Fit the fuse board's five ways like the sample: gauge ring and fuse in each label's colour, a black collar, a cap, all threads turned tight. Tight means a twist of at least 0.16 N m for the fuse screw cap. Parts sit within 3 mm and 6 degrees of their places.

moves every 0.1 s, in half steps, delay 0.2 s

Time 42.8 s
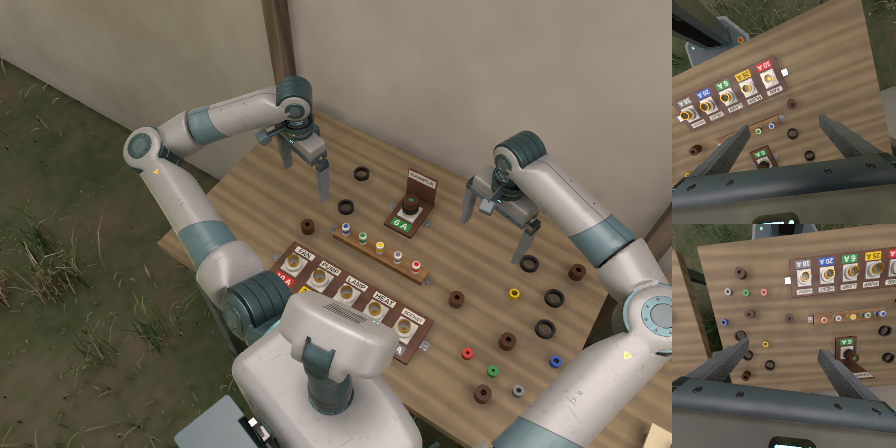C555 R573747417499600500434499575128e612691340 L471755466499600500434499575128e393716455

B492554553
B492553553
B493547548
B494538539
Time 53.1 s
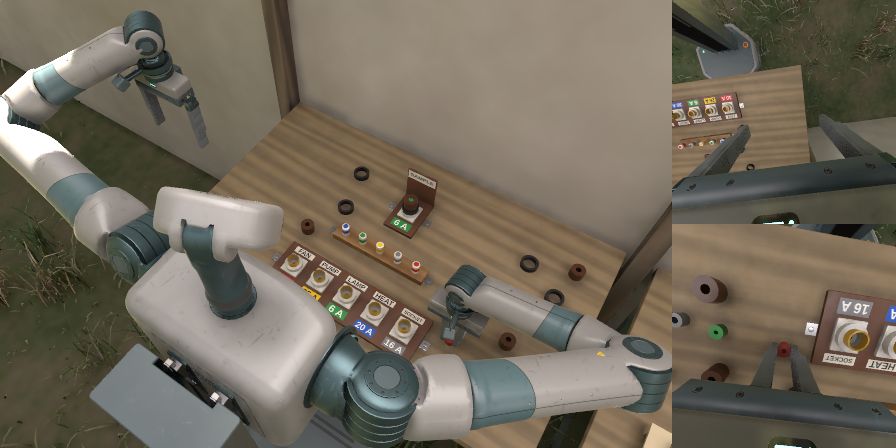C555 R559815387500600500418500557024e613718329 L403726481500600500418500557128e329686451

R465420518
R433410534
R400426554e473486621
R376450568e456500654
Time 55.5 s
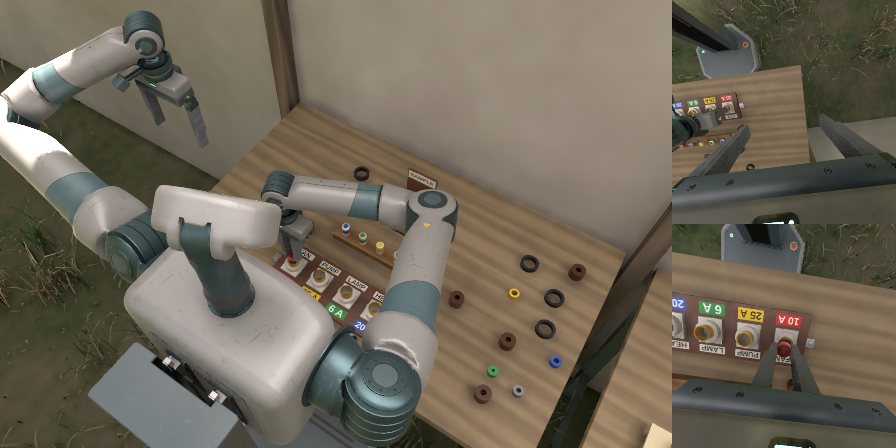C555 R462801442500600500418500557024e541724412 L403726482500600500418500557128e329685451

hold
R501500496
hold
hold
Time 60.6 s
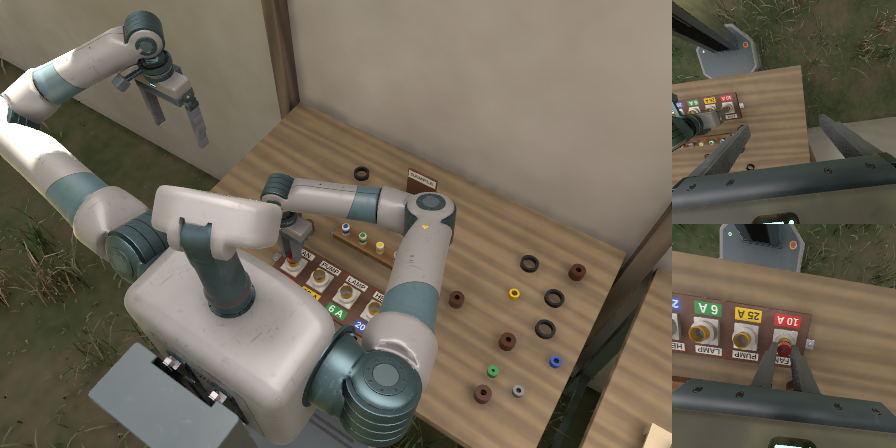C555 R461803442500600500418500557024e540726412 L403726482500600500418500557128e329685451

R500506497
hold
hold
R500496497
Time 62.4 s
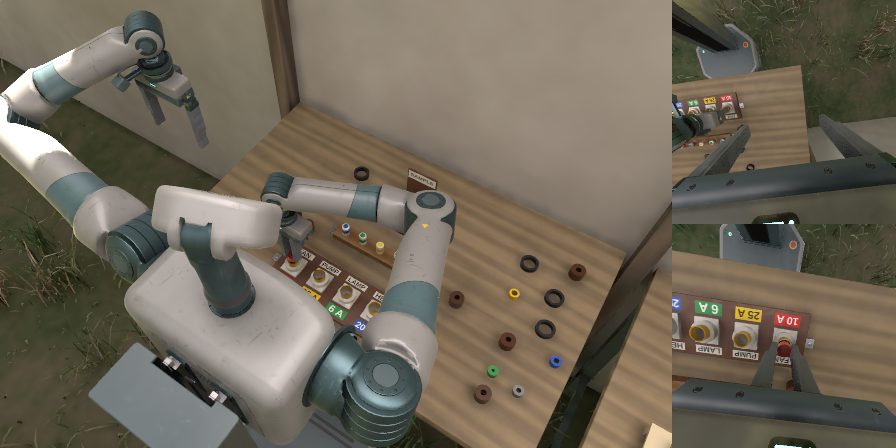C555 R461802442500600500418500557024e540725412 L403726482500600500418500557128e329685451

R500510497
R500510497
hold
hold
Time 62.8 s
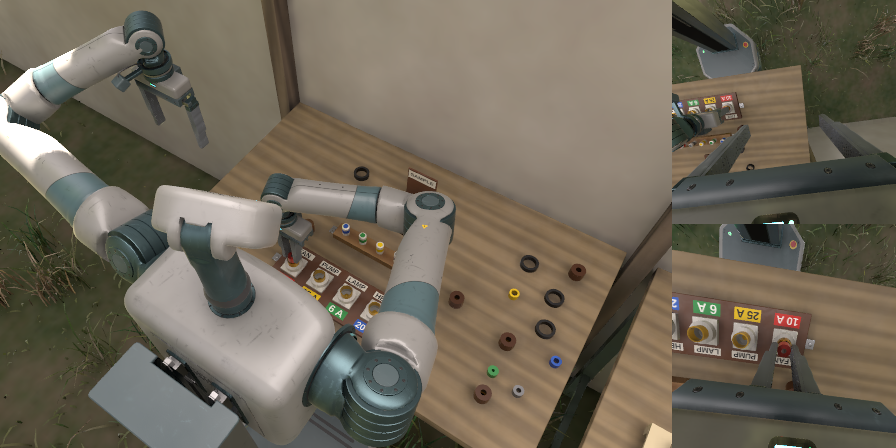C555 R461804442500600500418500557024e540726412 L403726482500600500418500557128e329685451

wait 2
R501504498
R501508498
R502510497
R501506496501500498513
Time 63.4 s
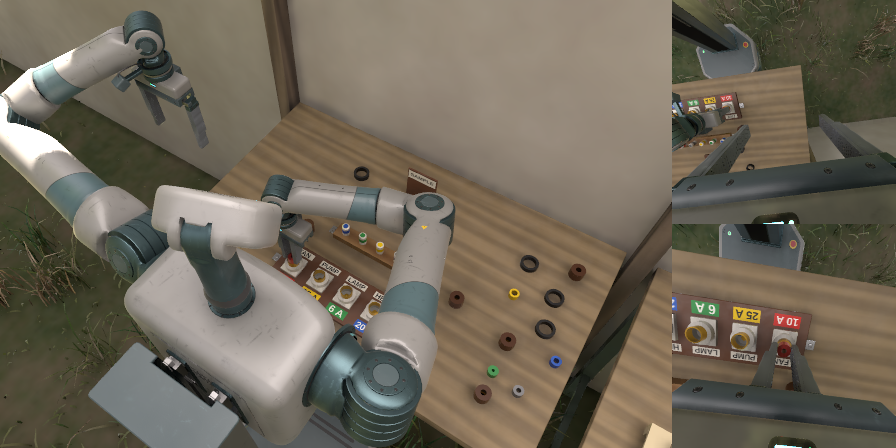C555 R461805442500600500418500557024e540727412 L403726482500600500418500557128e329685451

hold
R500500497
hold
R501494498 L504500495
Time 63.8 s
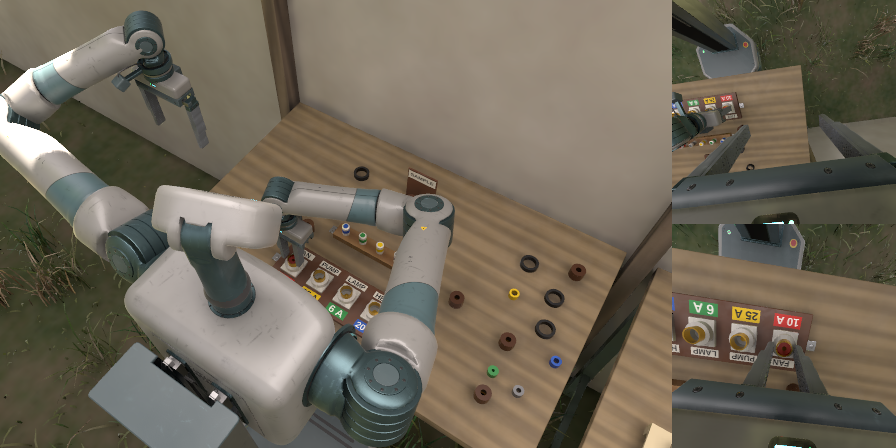C555 R461806442500600500418500557037e540727412 L403726482500600500418500557128e329685451

R502474497 L524510488
R511454493500502500500 L549522480500500500460e521474519
R540448481502506501500 L584540467500500500460
R577458464502510501506 L613554459500500500460
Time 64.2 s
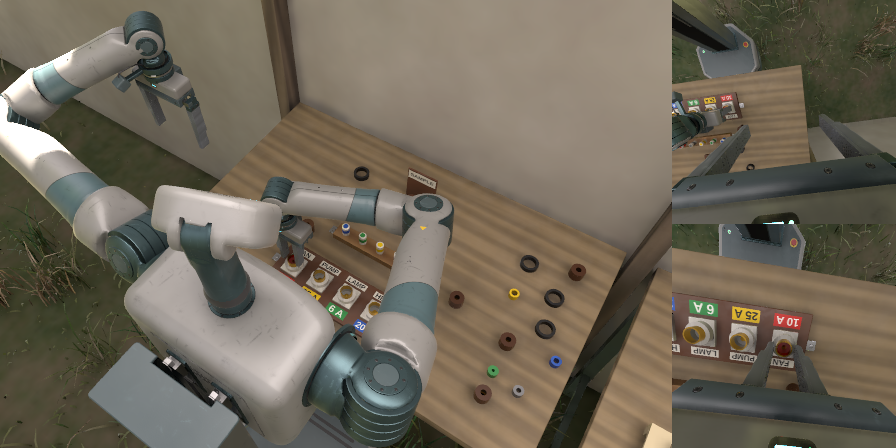C555 R461806442501600500418500557037e540727412 L403726481500600500418500557128e329685451

R616476446500514500500e614484458 L634564452501500498460
R640488434499518502500e634488440 L645570448501500498462
R655498428499520502500e644490423 L647572445
R658502425497520500500 L646574444
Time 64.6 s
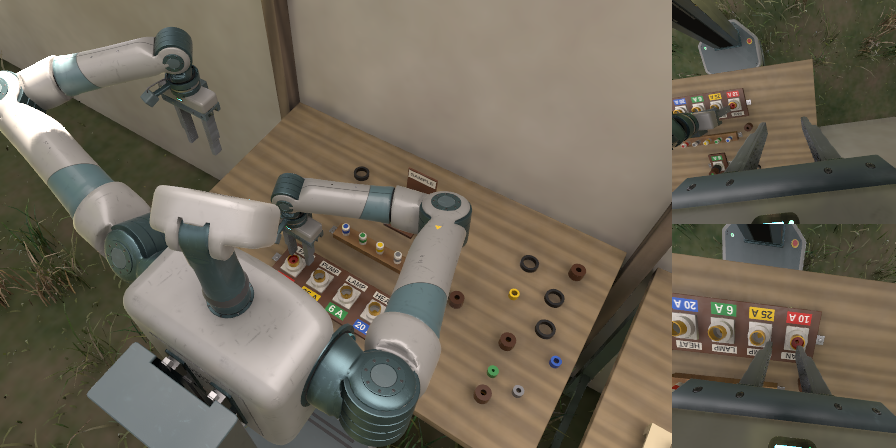C555 R470799438500600501420500560043e550724409 L418734477499600500418499557048e337674457

R660506425498520499500 L646574444
R660506425498522499500 L647574445e679448574
R660506425498524499500 L647574445e681482573
R660506422498524499500 L647574445e681528573
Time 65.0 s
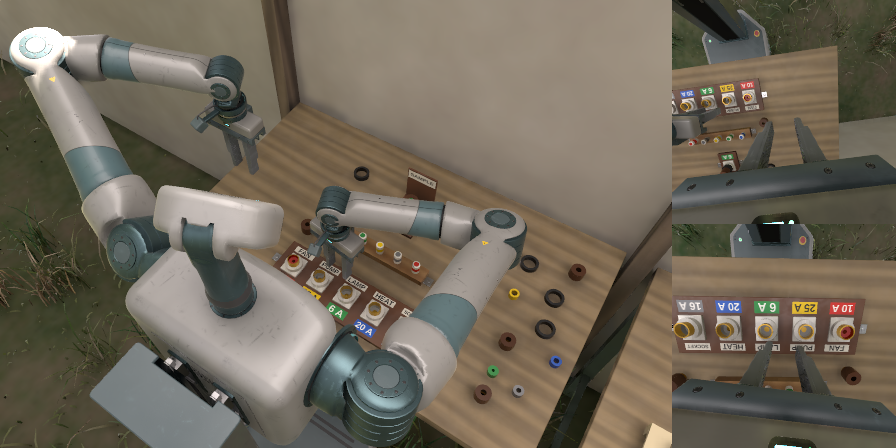C555 R495799427500600501427499569043e573722396 L441746469499600501418498557039e359660469

R659506424500524500500 L647574445e680550565
R660506425500524500500 L647576445e683550552
R660504425500526500500 L649574446e689542534
R660504425498526499500 L649574446e692538518
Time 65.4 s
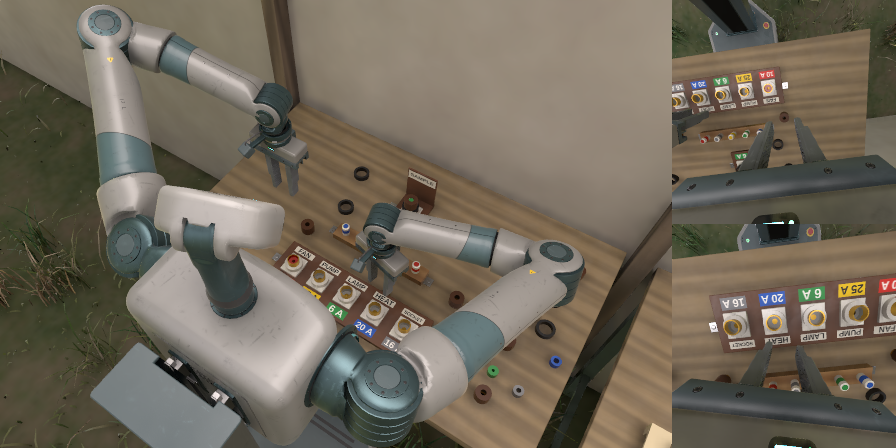C555 R520800416500600500437500577043e594721375 L464758461499600501418499557039e388660481

R660504425498526499500 L649574446
R660506425498526499500 L648574448
R660506425500526500500e545470339 L648574448
R659506424501526498500e534468343 L646574449
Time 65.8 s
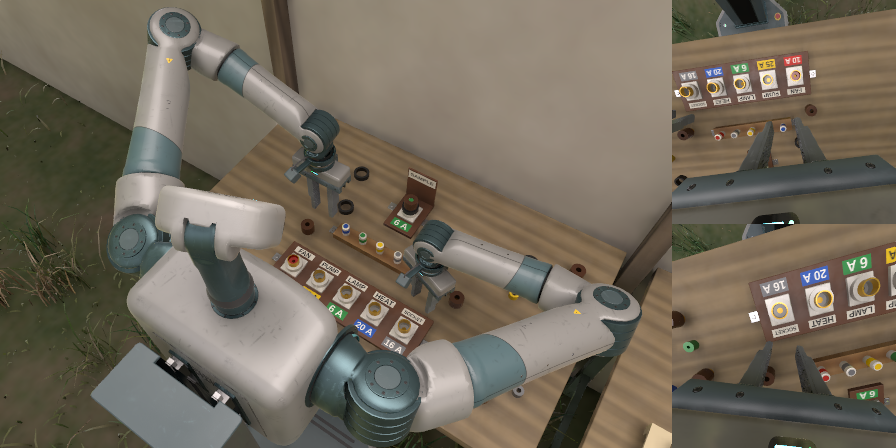C555 R546801405500600500448500586043e608717349 L487770453499600500418499557039e418666485

R659504426501524498500e523468350 L646574449
R658504425500524497500e514472359 L646574449
R659506426498524499500e506474372 L645574451
R656506427498522499500e500476383 L641572453
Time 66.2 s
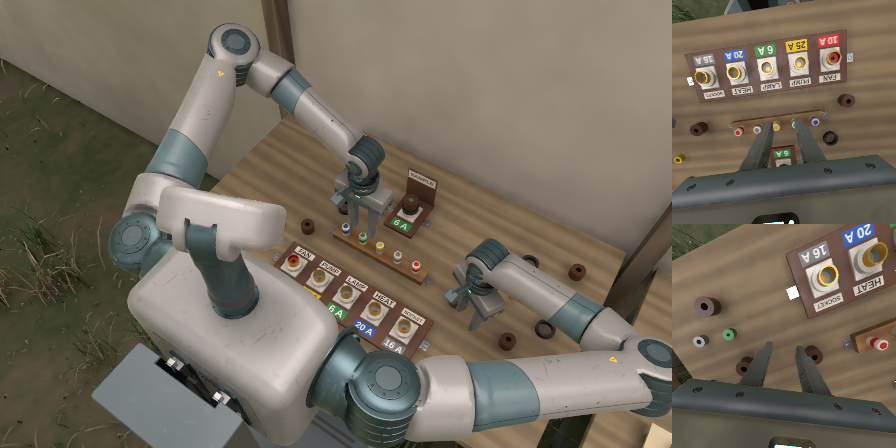C555 R568802395499600500459499591043e615713323 L507780446499600500418499557039e445675482

R658506428498522499500e496478395 L626564459
R655504428501520498500e492482410 L606554466
R640502434501520498500 L574542477
R620502444500518497500 L543534488
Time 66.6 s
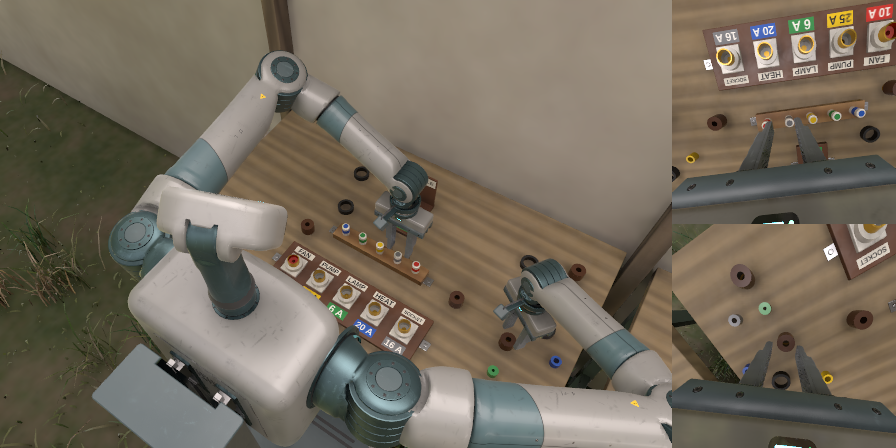C555 R596804382499600500472500596043e615709303 L533793437499600500418499557039e467686473

R582506460500516497500 L519526495
R550512475500514497500 L506518499
R523516487 L500510500
R509514495
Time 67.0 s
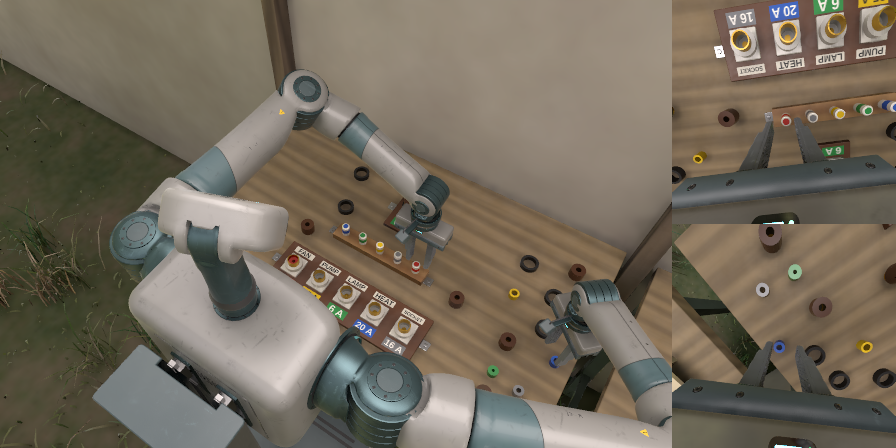C555 R617805372500600500482500598043e614707293 L542800434499600500418499557039e475692468

R502510497
R498504499500502500500
R497500500
L497498500
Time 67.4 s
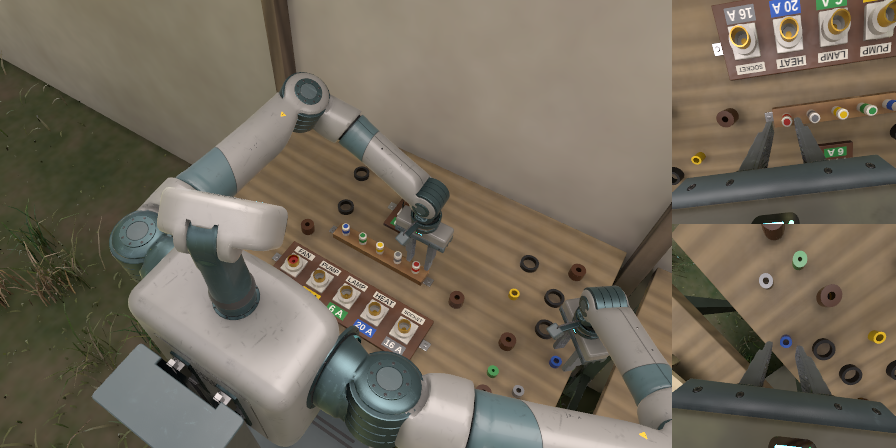C555 R620807371500600500486500599043e614707292 L543801434500600501418500557039e475694468

hold
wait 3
R494496501
R493496502 L496496499
R493496502
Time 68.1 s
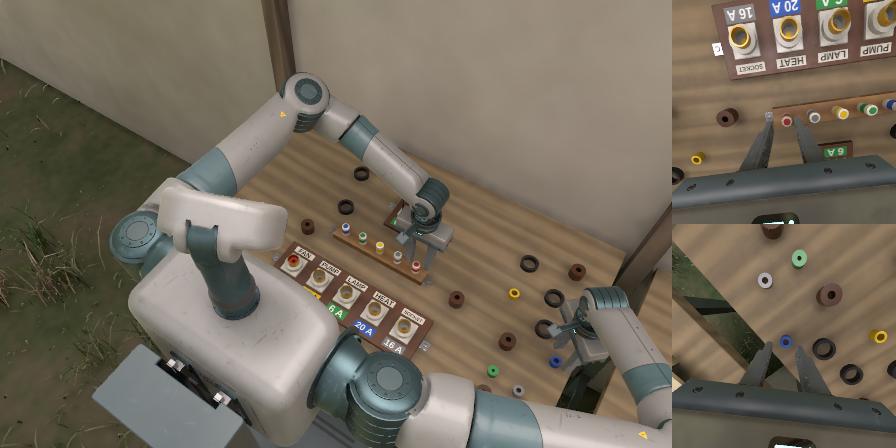C555 R620808371500600500487500599043e614708292 L543801434500600501418500557039e475694468

hold
L496498499
hold
hold
R493500499 L492502501
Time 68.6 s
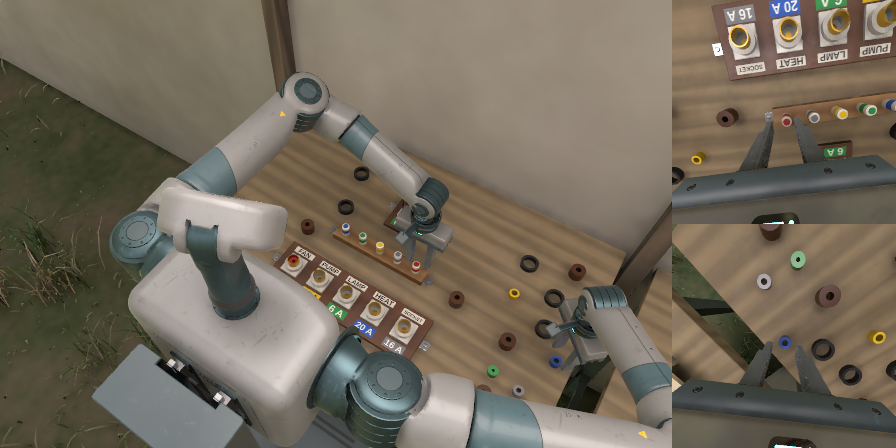C555 R620807371500600500487500599043e614708292 L543801434500600501418500557039e475693468

R489504501 L489506501
R489516501 L488516503
R492526501 L490526503497500500500
R494534501 L493534502
R496536499 L496536502e507524495
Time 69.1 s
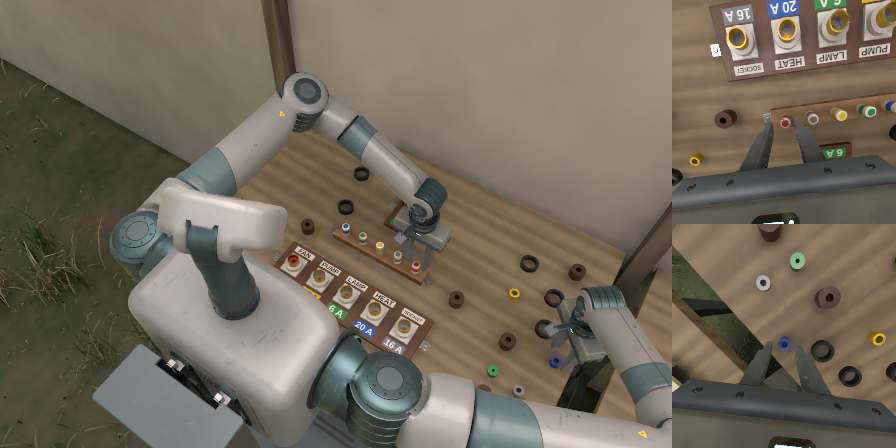C555 R619808372500600500487500599043e614708293 L542802434500600501418500557039e474694468

R497528500 L496528499e507522495
L497518500e507514495
R497506498
hold
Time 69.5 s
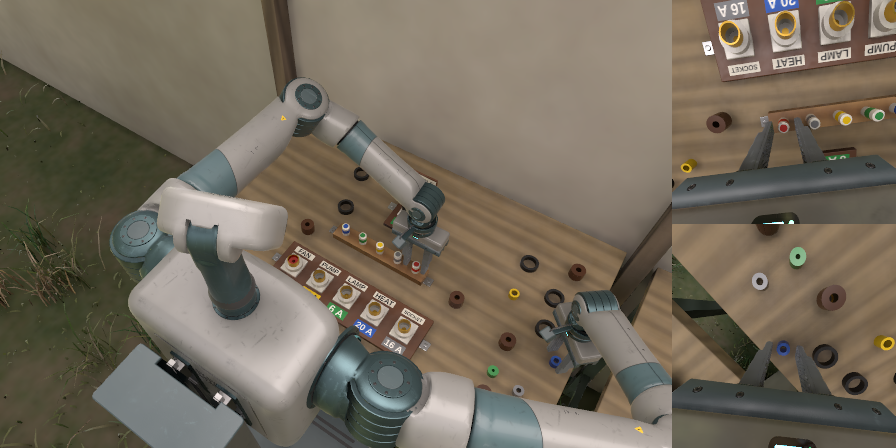C555 R619814372500600500487500599043e614710294 L541808435499600499418500557039e475698468

hold
hold
hold
R498498499500500500460 L497498498501500498461
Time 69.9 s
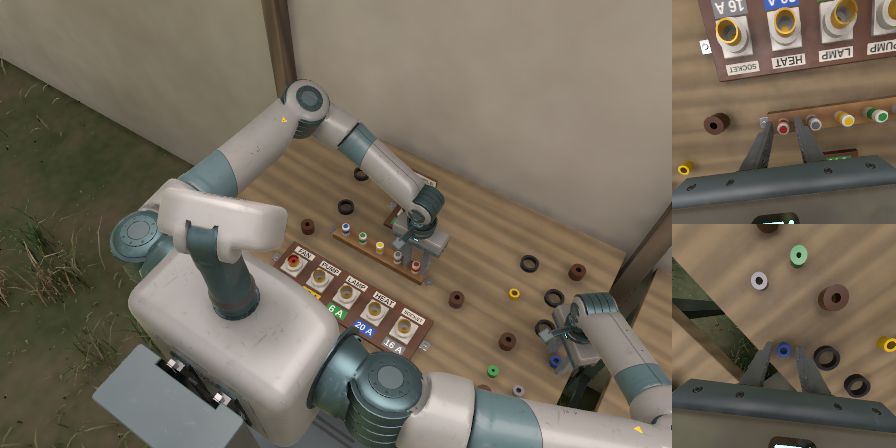C555 R618815372500600500487500599043e614711295 L541809435500600499418500557039e475698468

R498498499500500500460
R497498500500500500471
L497498500500500500500
R494482501 L497484500
R488456503500498500500 L497460500
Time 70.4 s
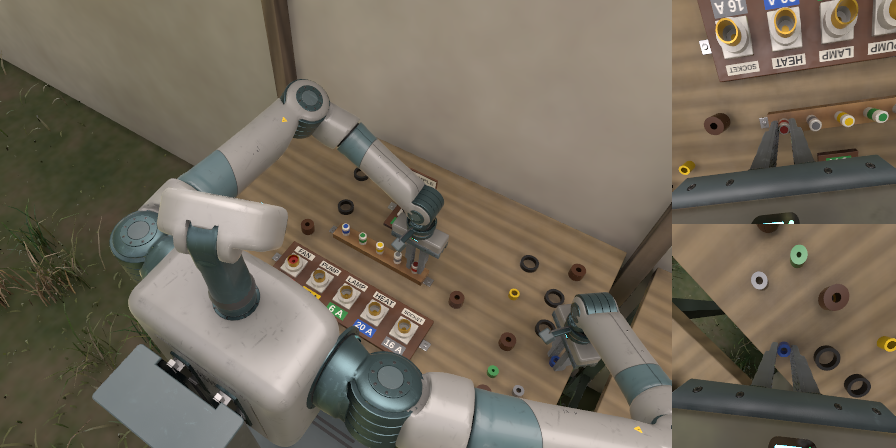C555 R619815372500600500487500599024e614711295 L541809435500600500418500557019e475698468

R463432512e503474500 L487432500
R423420524500496500500 L466410501
R383430536 L428414505
R350452545498494499500 L387432511e419434546
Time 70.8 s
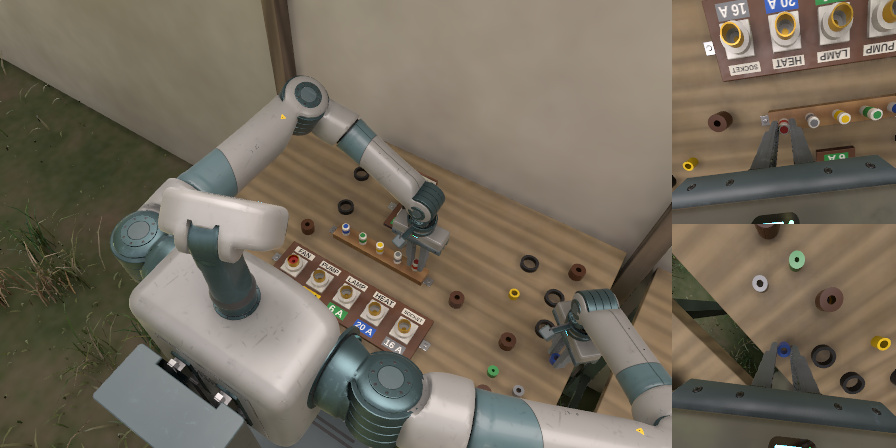C555 R617811372500600500486500599024e614709294 L541804435500600500418500557019e474695469

R335472551 L356460515
R327484555500494500500e508520600 L341480515
R326490554500494500500e505524613 L331494515
R326492554500494503500e499528628 L331500512
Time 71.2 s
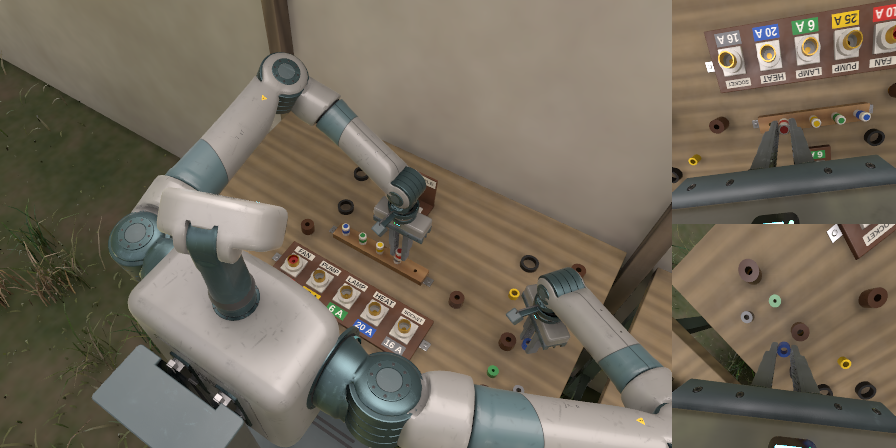C555 R597802379501600500484500599024e615708300 L527793436501600500418501557019e463684475

R324492553500494503500e490532642 L328502512
R324492553499494502500 L329502511
R324492553500494500500 L329502514e349518534
R326492554500494500500 L329504514e329534531
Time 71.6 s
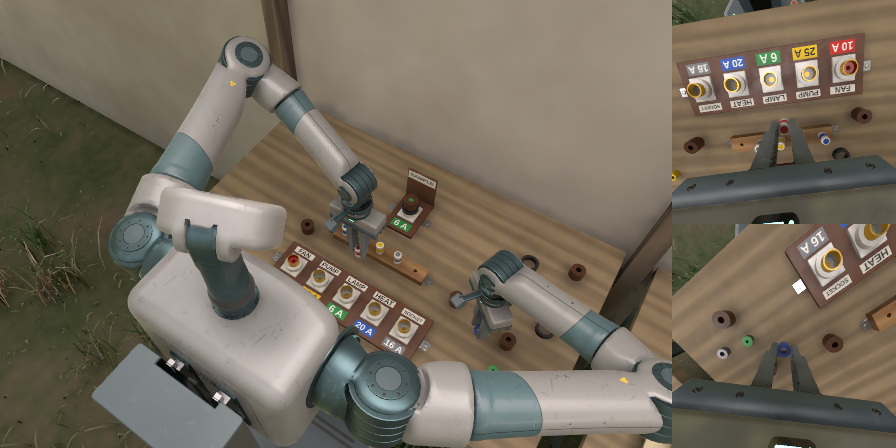C555 R570801388501600500481500598024e615712319 L501793439501600500418501557019e443681483

R326492554502494501500 L342504511e319554523
R326492554502494501500 L362504511e337550510
R334492550502494501500 L395506507e378540501
R350494545500494500500 L434510504
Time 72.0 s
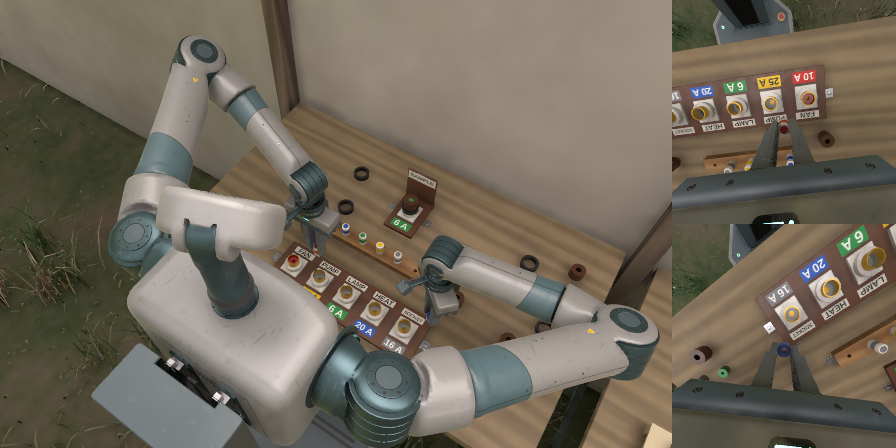C555 R543800396501600500478500598024e609719346 L475793441501600499418501557019e417685489

R383498536 L466514501
R422506522502496501500 L486516499
R456514511502496501500 L497512498
R480516502
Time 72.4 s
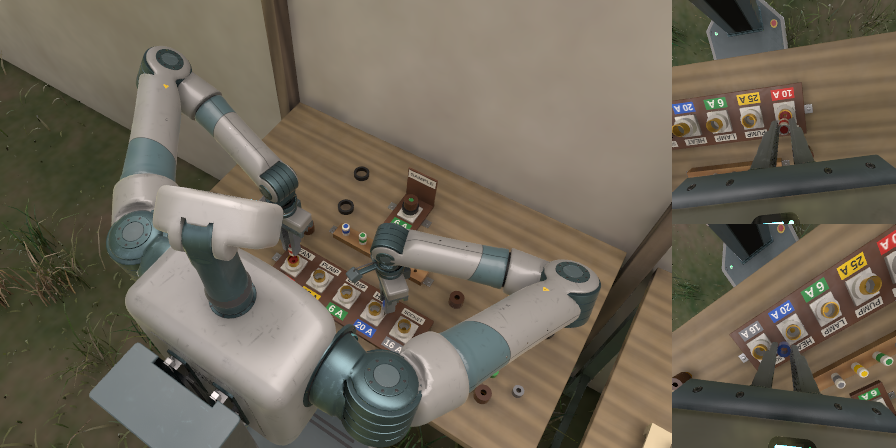C555 R519799404501600500475501597024e595725371 L461795442500600499418501557019e401690489

R493512499
hold
R500502497
hold
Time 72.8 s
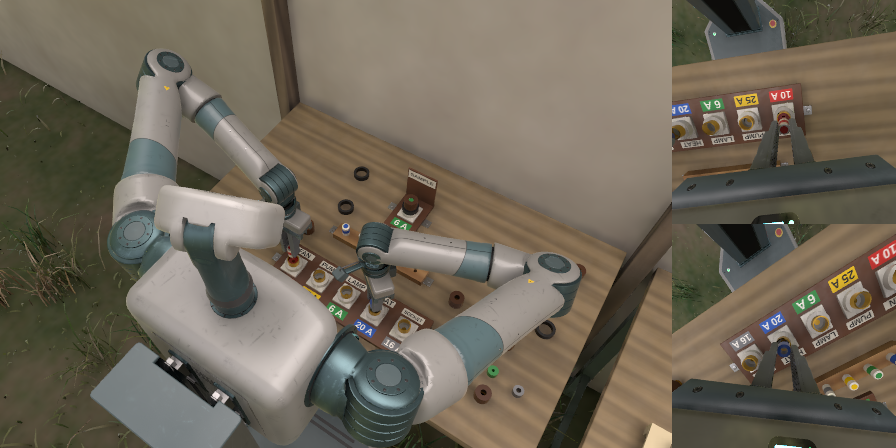C555 R513801406501600500473500596024e591727375 L461796442500600500418500557019e400692489

hold
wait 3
R502500497 L504500495
R504500495
hold
